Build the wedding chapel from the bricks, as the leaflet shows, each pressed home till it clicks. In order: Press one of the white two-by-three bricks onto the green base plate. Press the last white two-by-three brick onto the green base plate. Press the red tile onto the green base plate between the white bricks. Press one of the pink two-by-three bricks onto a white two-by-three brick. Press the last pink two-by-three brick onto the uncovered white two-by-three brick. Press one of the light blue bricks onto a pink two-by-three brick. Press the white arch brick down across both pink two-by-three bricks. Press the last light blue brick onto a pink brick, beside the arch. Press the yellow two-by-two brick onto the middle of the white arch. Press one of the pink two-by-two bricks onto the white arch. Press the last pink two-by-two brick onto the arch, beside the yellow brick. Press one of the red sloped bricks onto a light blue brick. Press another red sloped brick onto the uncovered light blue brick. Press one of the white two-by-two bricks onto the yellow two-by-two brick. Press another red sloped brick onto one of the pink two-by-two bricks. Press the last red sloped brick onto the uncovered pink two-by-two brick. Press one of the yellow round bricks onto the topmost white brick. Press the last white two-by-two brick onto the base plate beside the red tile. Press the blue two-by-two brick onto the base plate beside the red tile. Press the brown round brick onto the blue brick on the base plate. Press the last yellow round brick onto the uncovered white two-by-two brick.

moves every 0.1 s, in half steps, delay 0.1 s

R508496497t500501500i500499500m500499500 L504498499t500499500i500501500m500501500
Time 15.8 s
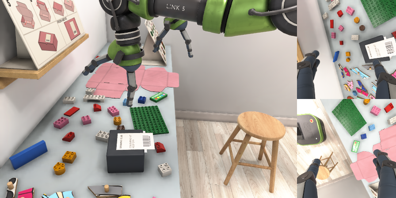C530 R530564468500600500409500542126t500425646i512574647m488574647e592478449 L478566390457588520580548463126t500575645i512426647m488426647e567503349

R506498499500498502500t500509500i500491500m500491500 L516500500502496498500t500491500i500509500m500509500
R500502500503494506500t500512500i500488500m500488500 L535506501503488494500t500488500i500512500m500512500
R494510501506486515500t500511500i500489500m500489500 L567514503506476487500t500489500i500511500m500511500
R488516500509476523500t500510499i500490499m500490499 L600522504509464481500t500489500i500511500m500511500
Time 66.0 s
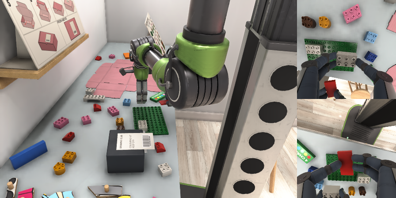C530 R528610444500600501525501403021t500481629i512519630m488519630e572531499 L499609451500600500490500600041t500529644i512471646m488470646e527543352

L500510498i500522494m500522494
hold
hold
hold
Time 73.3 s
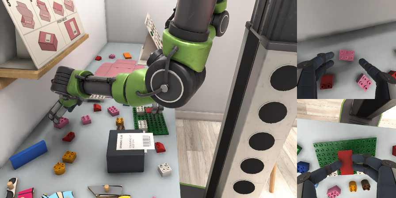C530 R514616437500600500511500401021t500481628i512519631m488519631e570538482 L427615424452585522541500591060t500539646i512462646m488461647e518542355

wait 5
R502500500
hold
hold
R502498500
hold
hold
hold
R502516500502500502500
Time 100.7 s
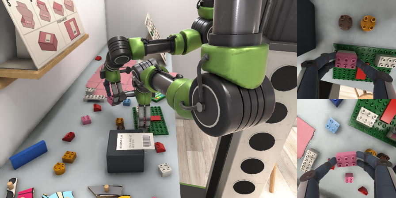C530 R470611449500600500557500418044t500469645i512531646m488531647e561542462 L502619422500600498488502599041t500528644i512470646m488469646e536540330

Ri500495499m500495499 L502516498
L500508496t500474491i500524494m500524494
Rt500506499 L500500496t500473490i500525493
L502500496m500525494
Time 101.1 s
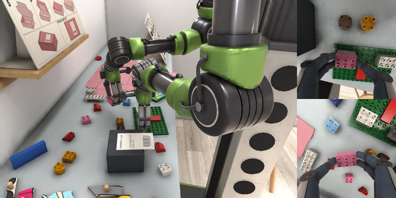C530 R470611449500600500557500418044t500469645i512530646m488530646e561542462 L502618423501600497488503599041t500528644i512470646m488469646e536540330

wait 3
Lt500486496i500513497m500513497
Lt500499500i500500501m500500501
Lt500501500i500499500m500498500
Lt500502500i500497500m500497500
Lt500503500i500496500m500497500
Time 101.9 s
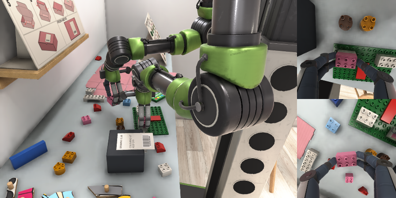C530 R470611449500600500557500418044t500469645i512530646m488530646e561542462 L502618422501600497488503599045t500530644i512468647m488468647e536540330

Lt500506500i500495500m500496500
Lt500507501
L500498500t500505501i500498500
hold
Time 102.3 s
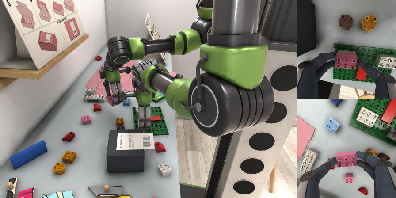C530 R470611449500600500557500418044t500469645i512530646m488530646e561542462 L502619422501600497488503599055t500536645i512464646m488464646e536540329

hold
L502488500t500495500i500505500m500505500
L502468500502500500500
R510498499500506500500 L491444489504496500500i500505500
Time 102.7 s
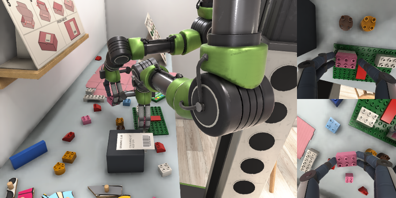C530 R470611449500600500557500418044t500469645i512530646m488530646e561542462 L502617422501600498488502599051t500534645i512466647m488467646e537540329

R528494500500514500500 L472422471504492500500t500496500i500505500m500505500
R554490499500526500500 L444416447504484502500i500502500m500502500
R584484499500540500500 L418422423502476502500t500489498i500509499m500509499
R608480499500552500500 L398434405500470502500t500498500i500502500m500502500
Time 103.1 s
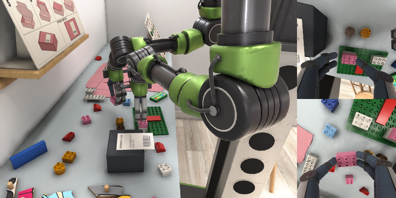C530 R477610449500600500547500412044t500469645i512530646m488530646e565542464 L495605416500600500481500598041t500529645i512471646m488471646e543538325

R620478501500558500500 L389442394500468500500t500490498i500509498m500508498
R612480502500554500500t500512497i500490498m500490498 L385444392500468500500t500503501i500498500m500498500
R592482502500546498500t500522493i500482495m500482495 L383446389498468500500
R564492502500532498500t500529489i500476493m500476493 L386450386498464502500i500496501
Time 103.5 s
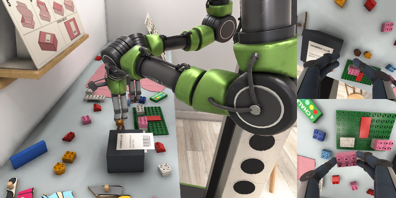C530 R495606449499600500519500402042t500470645i512530646m488530646e574539471 L477595399501600501464499593036t500526645i512474646m488474646e553538332

R536506501i500477493 L390460376498460502500m500498501
R516514499 L403478365498454502500
R506518499t500527490 L421498352498448500500
R500514498 L437514344498442500500
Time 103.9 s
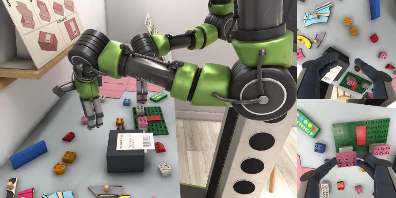C530 R499608449500600500511500401041t500471644i512530646m488530646e576538472 L460591379500600501443499582040t500529645i512472646m488472647e554539344

R500510498 L446524339498440500500
L450528339498438502500
L452532339496438502500
L452532339496436500500
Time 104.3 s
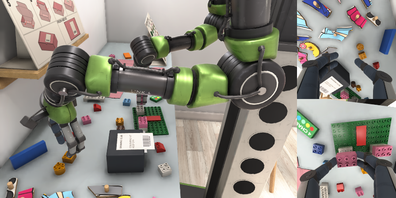C530 R499609449500600500511500401041t500471644i512530646m488530646e575539472 L452594353500600501419499559040t500529645i512472646m488472647e552540353

Rt500526491m500477493 L452532337498436500500
L452532337498436500500
L452532337498438500500
L452532337498438500500
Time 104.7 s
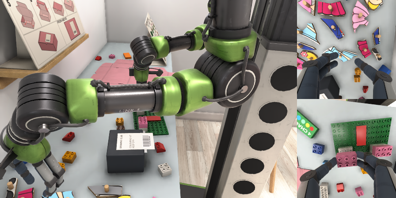C530 R499609449500600500511500401041t500471644i512530646m488530646e575539472 L444600328500600501404500528040t500529645i512472646m488472647e540542356

L450530337498438500500
L452530341498438500500
L453528347496440500500
L460524366496448500500
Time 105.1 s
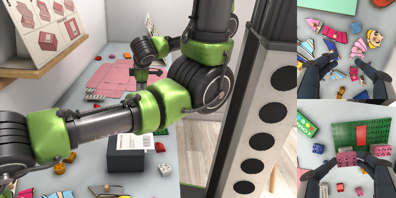C530 R499609449500600500511500401041t500471644i512530646m488530646e575539472 L437604305500600501400500498040t500529645i512472646m488472647e530543351

L467520391496458500500
L478518426498470502500
R502500502 L488518459
L495518484
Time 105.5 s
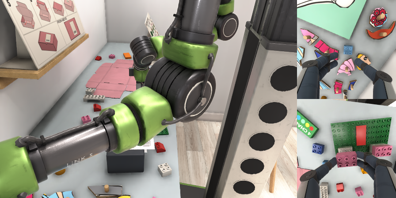C530 R499609449500600500511500401041t500471644i512530646m488530646e575539472 L432608288500600501403500475040t500529645i512472646m488472647e518542343

L500516496
L502514500
hold
L502506500
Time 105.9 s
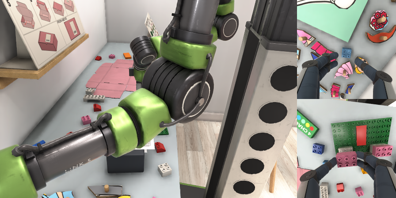C530 R499609449500600500511500401041t500471644i512530646m488530646e575539472 L432611287500600500403500474040t500529645i512472646m488472647e517542343

hold
hold
hold
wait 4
R502510504498502500500
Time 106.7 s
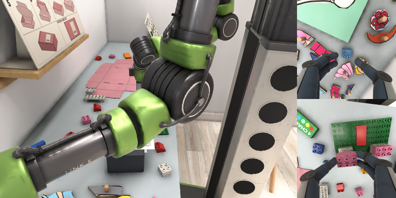C530 R499609449500600500511500401041t500471644i512530646m488530646e575539472 L432611287500600500403500474040t500529645i512472646m488472647e517542343

R501520506496502498500
R501530506
R502532504496500498500
R502528502
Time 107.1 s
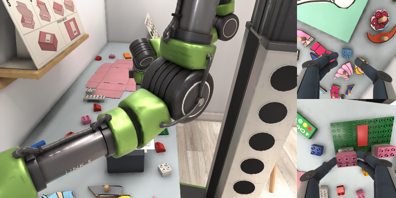C530 R499613450501600498511498401041t500471644i512530646m488530646e575539471 L432611287500600500403500474040t500529645i512472646m488472647e517542343

R502524502
R502520500
R502520500
R502522500
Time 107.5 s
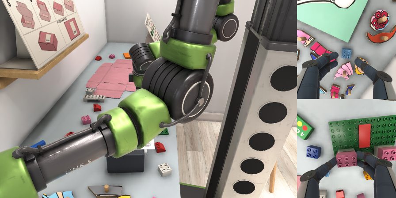C530 R499617450502600498511498401041t500471644i512530646m488530646e575539470 L432611287500600500403500474040t500529645i512472646m488472647e517542343

R502524500
R502530500
R502532500 L500498502
R502524500t500527490i500479494m500478494
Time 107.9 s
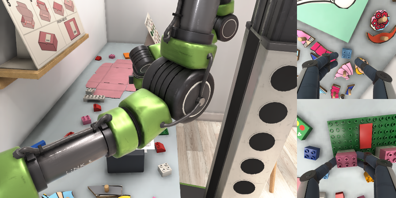C530 R499618450501600498511498401041t500471644i512529645m488529646e574539470 L432611287499600500403500474040t500529645i512472646m488472647e517542343

R502514502500500500500
R502506502
R502500502t500529490i500478495m500477494
hold
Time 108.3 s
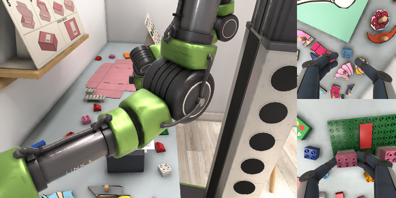C530 R499618450501600498511498401041t500471644i512529645m488529646e575539471 L432611287500600500403500474040t500529645i512472646m488472647e517542343

hold
hold
R502502500
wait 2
Rt500515496i500488497m500488497 L502516502500502500500
Rt500501500i500499500m500499500 L504534504
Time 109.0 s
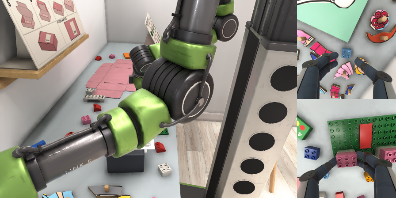C530 R499618450501600498511498401041t500471644i512530646m488530646e575539471 L432611287500600500403500474040t500529645i512472646m488472647e517542343

Rt500499500i500501500m500501500 L503550506
Rt500498500i500503500m500503500 L504554504500502500500
Rt500497500i500504500m500504500 L502552502
Rt500495500i500505500m500505500 L502546500
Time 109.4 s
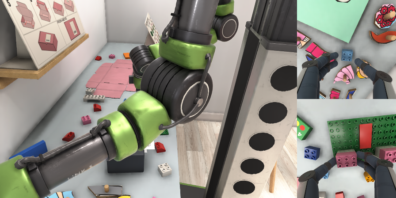C530 R499618450501600498511498401046t500469644i512532646m488532646e575539471 L432618288500600500403500475040t500529645i512472646m488472647e517542342

Rt500494501 L502532500
hold
hold
Lt500497500i500504500m500504500
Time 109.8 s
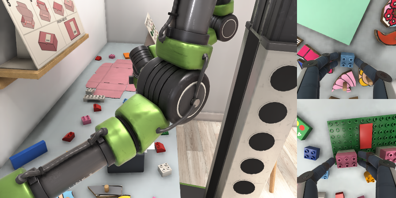C530 R499618450501600498511498401056t500463645i512536646m488536646e574539471 L432624288500600500403500475040t500529645i512472646m488472647e515542341

L502500502t500496500i500505500m500505500
Lt500496500m500505500
Lt500500501i500501500m500501500
Lt500494499i500504499m500505499
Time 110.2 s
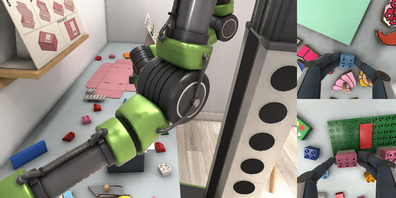C530 R499618450501600498511498401057t500462645i512536646m488536646e574539471 L432624288500600500403500475031t500525645i512476646m488476647e515542341

Lt500498500i500502500m500502500
Lt500495498i500504499m500504499
Lt500491497i500507498m500508498
R502496500t500504501i500496501m500496501 Lt500488496i500509497m500510497
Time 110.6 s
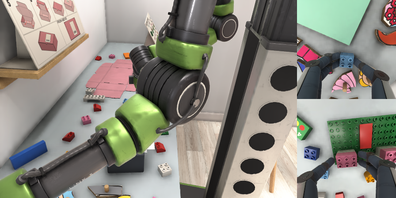C530 R499618450501600498511498401057t500462645i512536646m488536646e574539471 L432624288500600500403500476029t500523645i512477646m488478647e515542341

R502482500t500505501i500495501m500495501 Lt500490497
R498462502502500502500 Li500508498
R479446512504502504500t500503500i500498500m500498500 Lt500491498m500508498
R454438524505504507500t500510498i500492499m500492499 Lt500492498
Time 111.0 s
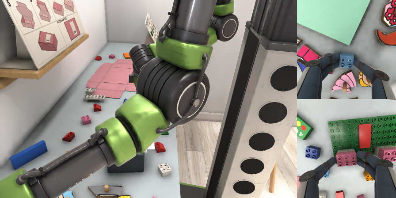C530 R498615450501600498511498401048t500467646i512532647m488532647e575539471 L432624288500600500403500476027t500522644i512478646m488478646e515542341

R418452539503506508500t500504499i500497499m500497499
R391474553503508510500t500499500i500499500m500499500 Lt500492498i500507499m500507498
R372492561501510512500t500496500 Lt500493498i500506499
R364498566501510512500t500497500 Lm500506498
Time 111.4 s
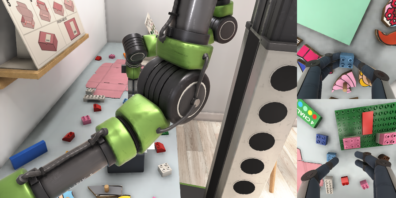C530 R485608456496600500507500400041t500470645i512529646m488529646e568541464 L432624288500600500403500475027t500523645i512478646m488478646e515542341

R362500566501510512500t500499500 Lt500494498i500505498
R364500566501510512500
R370502565501510514500 Lt500495499i500505499m500505499
R380502560501510512500 Lt500494499i500505499
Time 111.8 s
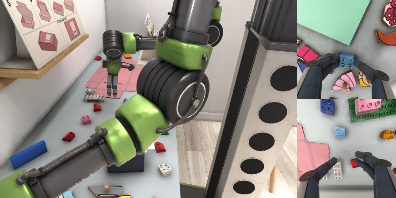C530 R463608466490600500502500400044t500469645i512529647m488529647e552543459 L432624288500600500403500476027t500523645i512478646m488479646e515542341

R403500550501508510500 Lt500493498m500506498
R429500536501506508500
R458506522 Lt500493498
R479514510 Lm500506499
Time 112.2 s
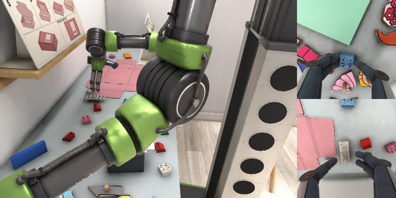C530 R447609474486599501497501400044t500469645i512529647m488529647e540543458 L432624288500600500403500476027t500523645i512478646m488478646e515542341

R496518504 Lt500494499
R500516502
R502512500
Lt500495499m500505499
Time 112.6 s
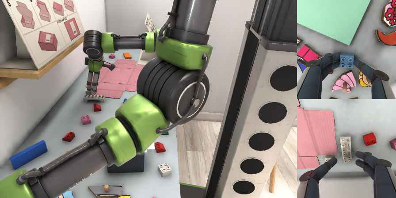C530 R446611475485599501497501400044t500469645i512529647m488529647e539542458 L432624288500600500403500475028t500523645i512478646m488479647e515542341

Li500504499m500504499
Lt500496499i500503499
R502500502 Lt500497499m500503499
hold
Li500502499
hold
Lt500495499i500503499
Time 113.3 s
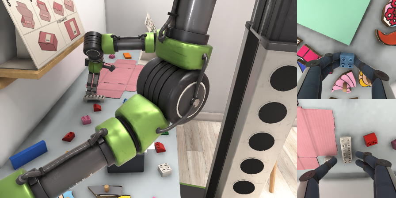C530 R445612475484599501497501400044t500469645i512529647m488529647e539542458 L432624288500600500403500475028t500524645i512478646m488478647e515542341

Li500504500m500504499
Lt500494498i500505499
R502502500 L502494500m500505499
R502514500500502496500 L502476500t500495499i500504499
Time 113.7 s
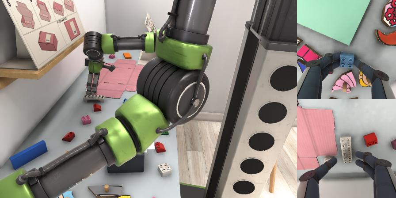C530 R445612475484599501497501400044t500469645i512529647m488529647e539542458 L432624288500600500403500476028t500523645i512478646m488478647e515542341

R502530498499502492500 L504456502500504500500t500496499
R502542500499502490500 L509432515500520500500
R502548500499500488500 L516422527500540500500m500504499
R502546502499500488500 L524432542500562500500t500496499i500503499
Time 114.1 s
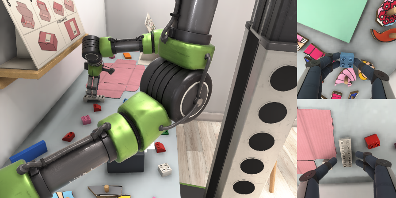C530 R445618474489599501496501400044t500469645i512529647m488529647e535542458 L433615289500600500401500484028t500523645i512478646m488478647e518542343

R502540500499500490500t500503500i500496500m500496500 L529454553500578500500
R500528500t500504500i500495500m500495500 L533472559500588500500m500503499
Rt500504500i500495500m500495500 L533482563500592500500
R502504500500500498500t500504500i500495500m500495500 L533486563502594500500
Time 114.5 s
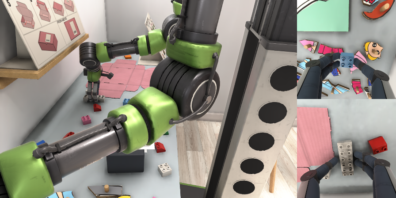C530 R446623474494600501496500400036t500472645i512525647m488525647e530541458 L437609298500600499404500529028t500523645i512478646m488478647e522543346

Rt500504500 L535488563502594500500
Rt500504500 L535490563502594500500
Rt500502500i500498500m500498500 L535488563502594500500
Rt500507498i500494498m500493498 L533488563502594500500
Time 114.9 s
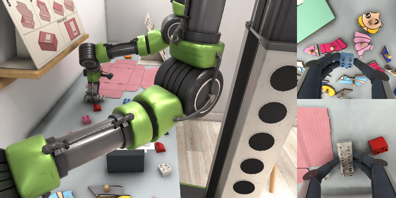C530 R446623474495600501496501400030t500475645i512523647m488523647e530541458 L443608308500600499431500573028t500523645i512478646m488478647e524543347

Rt500512496i500489497m500489497 L535488563502592500500
Rt500511496i500491497m500490497 L535490561500592500500
Rt500510497 L533490561500592500500
Rt500508498i500493498m500492498 L527490561498592502500
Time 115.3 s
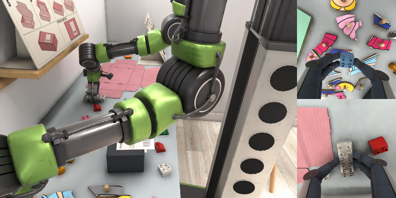C530 R446623474495600501496501400027t500477644i512521646m488521646e530541458 L448606318499600499476501597028t500523645i512478646m488478647e525543348

Rm500493498 L515492560495590506500
Rt500507498 L497494556489588515500
Ri500494498 L481496553484588523500
Rm500494498 L473496554482586526500
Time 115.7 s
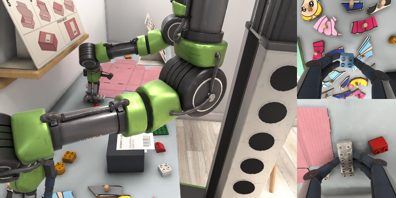C530 R446623474495600501496501400027t500477645i512521646m488521646e530541458 L448605327492600496526506596028t500523645i512478646m488478647e526543350

L473496556480586524500
L479496560480588522500
L482496563480588520500
L488494565480590518500
